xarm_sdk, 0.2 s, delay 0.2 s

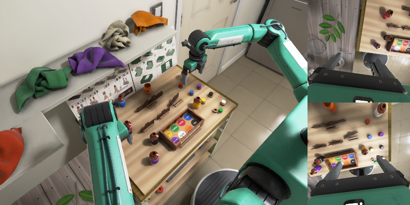R 573 -57 255, 0 0 -100, 0 -100 0, 110. L 454 469 338, 0 0 -100, 0 -100 0, 110. Base. Camera 148 537 953, 48 -38 -79, -65 -76 -3
right.set_servo_cartesian([573.1, -57.3, 255.3, 179.8, 0.1, 0.0])
right.set_gripper_position(850)
left.set_servo_cartesian([453.6, 469.1, 337.9, 179.8, 0.1, 0.0])
left.set_gripper_position(850)
base.move(0.0, 0.0, 0.0)

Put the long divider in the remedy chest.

right.set_servo_cartesian([573.5, -58.2, 255.1, 179.9, 0.1, 0.0])
left.set_servo_cartesian([453.9, 468.4, 338.3, 179.9, 0.1, 0.0])
base.move(1.7, 65.4, 1.9)
